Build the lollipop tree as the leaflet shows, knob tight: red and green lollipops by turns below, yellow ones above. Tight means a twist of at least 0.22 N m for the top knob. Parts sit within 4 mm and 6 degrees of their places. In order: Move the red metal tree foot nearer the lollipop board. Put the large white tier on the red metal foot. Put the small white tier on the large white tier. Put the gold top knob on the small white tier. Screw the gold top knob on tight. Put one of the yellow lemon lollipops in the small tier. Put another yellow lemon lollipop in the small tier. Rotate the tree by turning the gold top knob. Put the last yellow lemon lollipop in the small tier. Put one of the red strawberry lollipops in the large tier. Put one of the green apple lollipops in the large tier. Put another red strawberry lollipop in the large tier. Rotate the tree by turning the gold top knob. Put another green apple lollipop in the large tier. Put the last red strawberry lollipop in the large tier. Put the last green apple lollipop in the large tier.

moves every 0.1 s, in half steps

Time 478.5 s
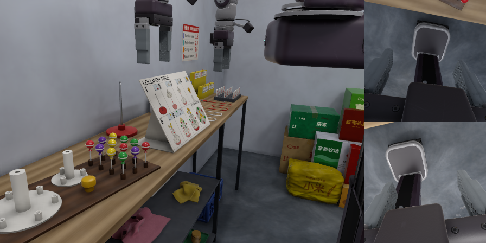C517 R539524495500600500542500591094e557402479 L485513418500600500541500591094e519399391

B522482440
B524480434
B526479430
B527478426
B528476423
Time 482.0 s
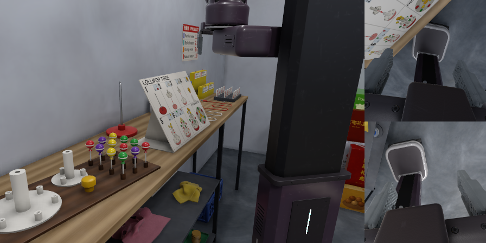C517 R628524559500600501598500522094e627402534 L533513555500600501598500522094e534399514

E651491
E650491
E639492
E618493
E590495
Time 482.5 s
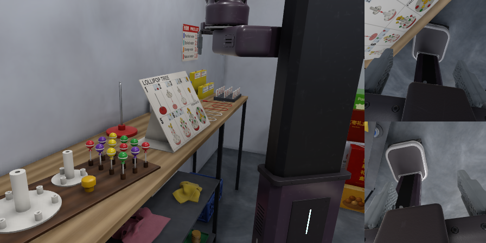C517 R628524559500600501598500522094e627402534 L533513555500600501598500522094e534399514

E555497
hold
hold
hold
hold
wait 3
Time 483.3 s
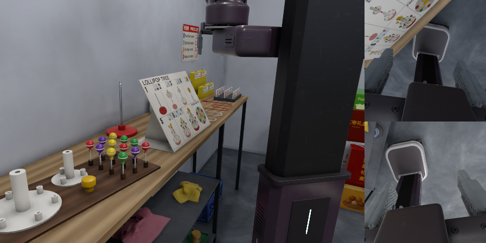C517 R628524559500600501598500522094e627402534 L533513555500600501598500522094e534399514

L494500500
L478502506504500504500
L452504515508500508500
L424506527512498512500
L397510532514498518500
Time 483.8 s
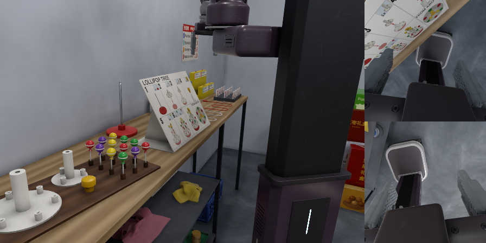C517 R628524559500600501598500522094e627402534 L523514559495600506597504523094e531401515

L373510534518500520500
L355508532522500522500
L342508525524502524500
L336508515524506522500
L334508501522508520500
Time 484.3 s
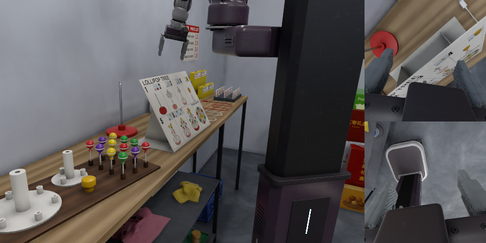C517 R627524559500600501598500522094e627402534 L483518567477594524596518523094e513407517

L338510481520510516500
L351512463518512512500
L367516444514512506500e413528459
Re500500504 L387522424510514500500e423536441
Re500500506 L414528405506514496500e433538433
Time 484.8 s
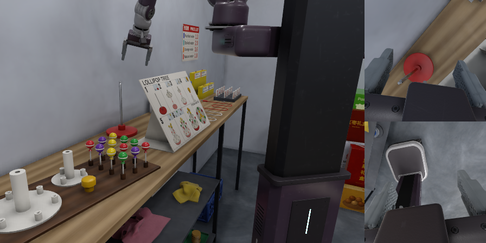C517 R627524559500600501598500522094e627401535 L445524555475588540597522514094e490415507

L438534389502514492500e437534431
Re500502502 L460536383500512488500e445532431
Re500500504 L478536384496510484500e455530433
Re500500506 L492534390494508484500e465526439
Re500500506 L504530398492506484500e473522446
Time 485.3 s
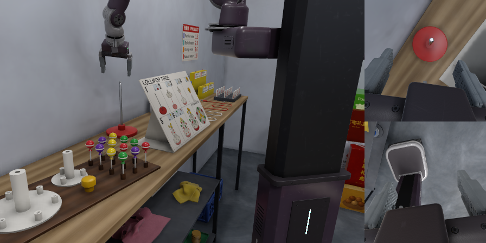C517 R627524559500600501598500522094e627401535 L434533527489590542599511503094e476424488

L511524414492506486500e481518456
Re500500500 L511518434494504488500e487514466
L509510456496502492500
L508502480
L506500494
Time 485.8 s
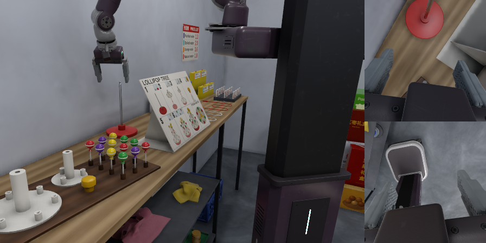C517 R627524559500600501598500522094e627401536 L436539509501592538600500499094e472427480

hold
L502498500
hold
L502500508500500500468
L502508526502498500500
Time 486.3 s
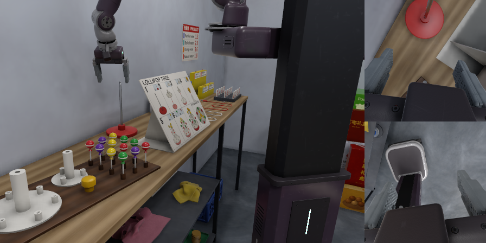C517 R627524559500600501598500522094e627401536 L436539510501593538600500499092e472427480

L501516548506498500500
L499522570508496502500
L501526578508496502500
L501528580510496500500
L499530570510496500500
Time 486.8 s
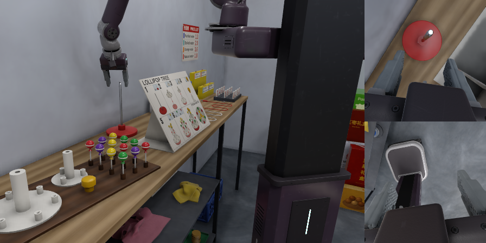C517 R627524559500600501598500522094e627401536 L435545526500590543600500502062e471436491

L499532552
L501534536504498502500
L502536526
L502536522
L502534520
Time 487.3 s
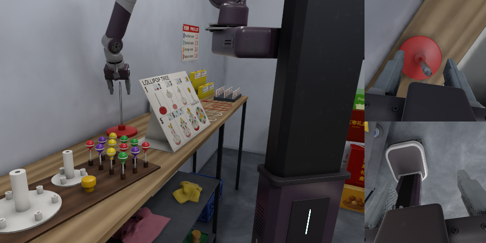C517 R627524559500600501598500522094e627401536 L435555538499589546600500503062e469446497

L500524514
L500510504
hold
hold
L502496498500500500460
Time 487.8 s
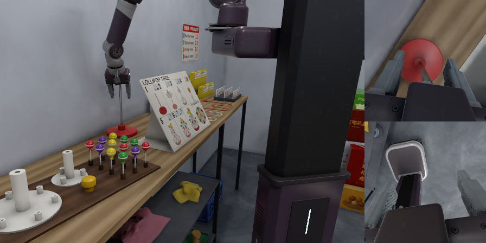C517 R627524559500600501598500522094e627401536 L435560541499589546600500503062e469450499

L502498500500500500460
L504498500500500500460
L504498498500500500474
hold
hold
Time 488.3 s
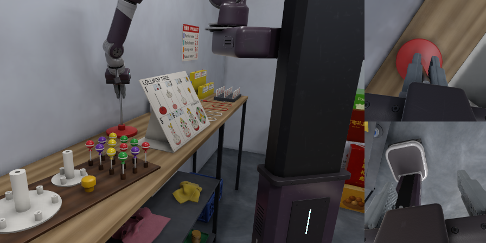C517 R627524559500600501598500522094e627401536 L435560541499589546600500503014e469450499

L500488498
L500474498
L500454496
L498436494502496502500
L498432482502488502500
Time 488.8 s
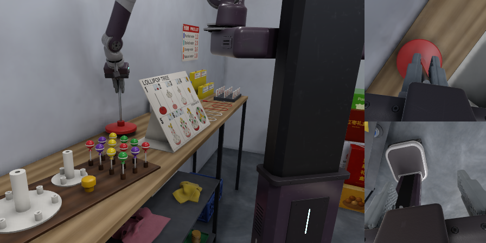C517 R627524559500600501598500522094e628401535 L434552541497588547600500506015e470444498

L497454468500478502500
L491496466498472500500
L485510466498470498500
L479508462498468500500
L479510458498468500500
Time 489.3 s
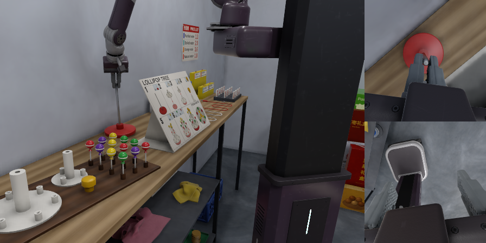C517 R628524559500600500598500522094e628401536 L431547533485588546595499532010e472438493

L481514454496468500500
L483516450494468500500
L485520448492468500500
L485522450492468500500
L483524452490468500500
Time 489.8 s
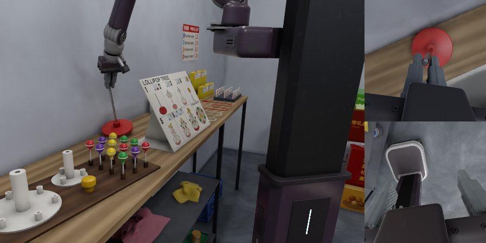C517 R628524559500600501598500522094e627401536 L427546522473587542581497558012e474436488

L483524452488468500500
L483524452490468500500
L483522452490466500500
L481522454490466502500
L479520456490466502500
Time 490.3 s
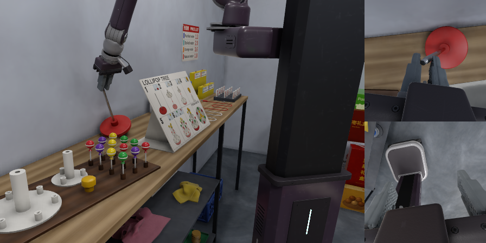C517 R628524559500600501598500522094e627401536 L423547511464588532562496579017e476437484

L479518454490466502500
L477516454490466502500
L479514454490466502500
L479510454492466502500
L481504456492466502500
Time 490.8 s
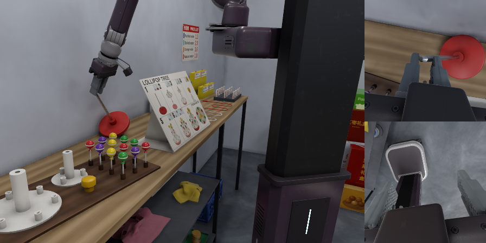C517 R627524559500600501598500522094e627401536 L419550501458589519536497593021e478439482

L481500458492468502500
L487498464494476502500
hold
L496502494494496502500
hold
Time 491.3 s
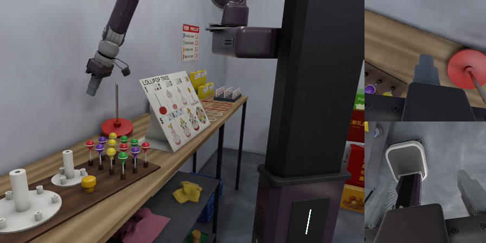C517 R627524559500600501598500522094e627401536 L416549496455589511523500597000e481441481

hold
L502498498
hold
L502496498500500500540
L506484498500500500540
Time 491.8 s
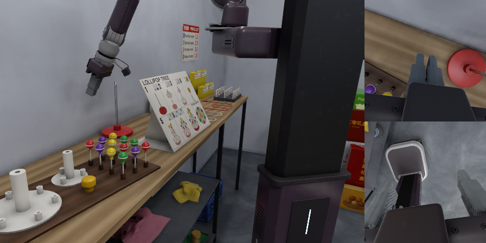C517 R627524559500600501598500522094e627401536 L417549496455589510523500597022e481441481

L510470496500500500540
L514464496500508500525
L518466498500520500500
L522476502498530498500
L522488506498534496500
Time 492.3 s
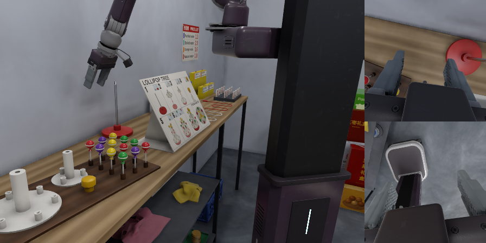C517 R627524559500600501598500522094e627401536 L421541496458589517539501592062e481431479

L520496506498536496500
L520498506498538498500
L520496506500536498500
L522494506500536498500
L522496506498536498500
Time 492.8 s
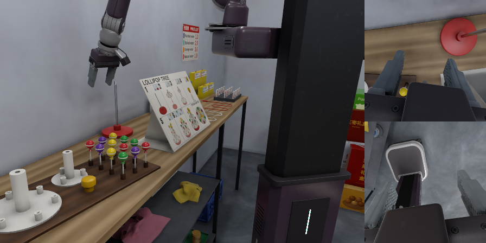C517 R627524559500600501598500522094e627401536 L426541498468590528568502573062e476427477

L522496506498536498500
L522494506498536496500
L522496504498536496500
L522496504500536498500
L522494504500536498500
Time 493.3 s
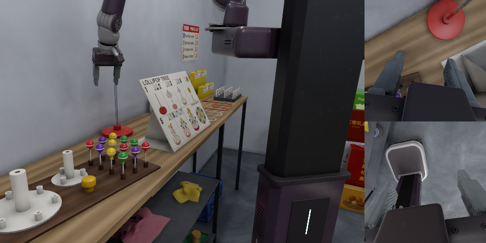C517 R627524559500600501598500522094e627401536 L430540500480592535588501548062e472425476

L522494504498536498500
L522496504498536498500
L520496504498536498500
L520496502498532498500
L514496500500520498500
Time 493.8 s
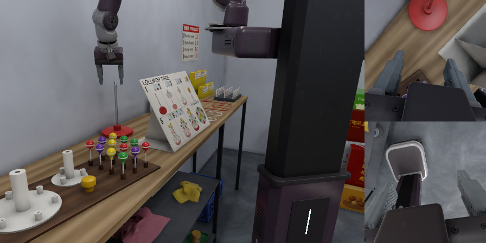C517 R627524559500600501598500522094e627401536 L436539501495593537599500514062e470424476

hold
hold
L504498500500500500500
hold
L500500508
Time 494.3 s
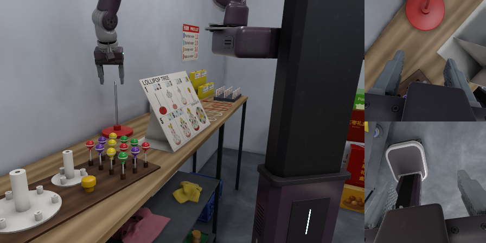C517 R627524559500600501598500522094e627401536 L436539501496593537599500513062e470424476

L496506528502502502500
L493512552506506502500
L489518574508506500500
L484522590508508500500
L484524596508508502500
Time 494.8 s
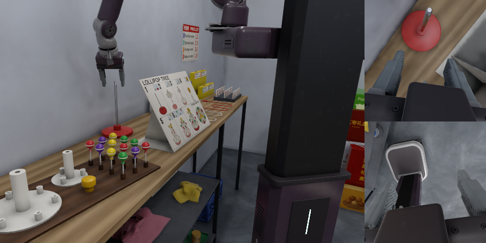C517 R627524559500600501598500522094e627401536 L433544520498591542600499507062e468431485

L484526590510506502500
L491528572508506502500
L493532554506504502500
L497538540
L499542530
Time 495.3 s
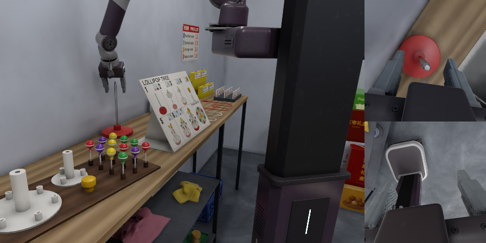C517 R627524559500600501598500522094e627401536 L430554537500589546600499503062e466443496

L500540524
L500530516
L500514506
L502502500
hold
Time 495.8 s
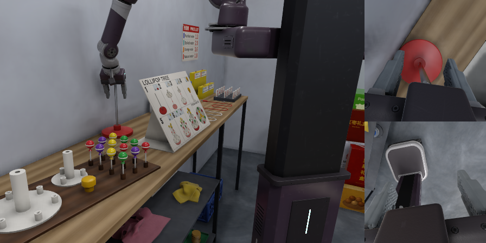C517 R627524559500600501598500522094e627401536 L430560540499589547600500503062e465451498

L502496498500500502460
L502496498500500502460
L502498500500500500460
L502498500500500500478
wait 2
L502494498
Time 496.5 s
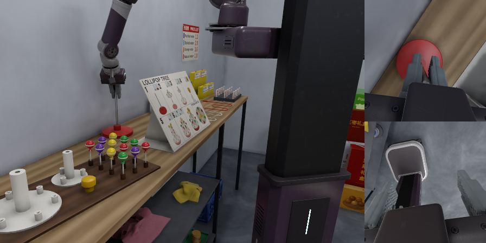C517 R627524559500600501598500522094e627401536 L430560540498589547600500503014e465450499

L502482498
L502468500
L502450498
L502444496
L504440492
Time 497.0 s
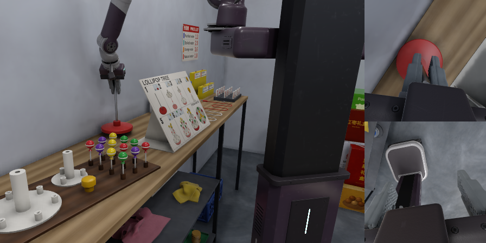C517 R627524559500600501598500522094e628401535 L430554541499589546600500503014e466444498

L504452494
hold
L504488498
hold
hold
